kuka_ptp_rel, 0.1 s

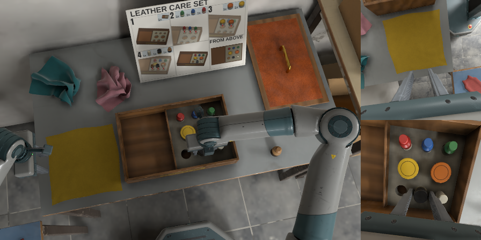R joints 109 28 -107 116 -78 76 -96, 514 -89 39, 0 0 -100, 0 -100 0, 51. L joints 109 67 -94 104 101 -101 -52, 539 446 129, 0 0 -100, -100 0 0, 45. Torso joints 518. Base. Camera 265 48 1264, 29 -6 -95, -17 -99 1

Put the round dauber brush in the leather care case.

R: PTP_REL {A1 0.87, A2 0.11, A3 0.71, A4 -0.18, A5 1.19, A6 0.80, A7 -0.33}
